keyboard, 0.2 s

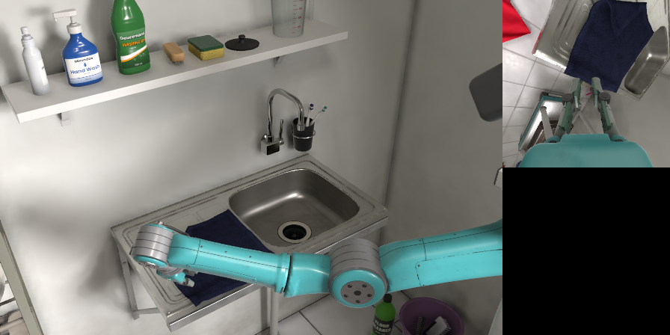R -168 856 857, 17 85 50, 28 -53 80, 19. Camera 1790, -1 54 84, 100 2 0

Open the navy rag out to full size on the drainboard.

> w3 e1 j1
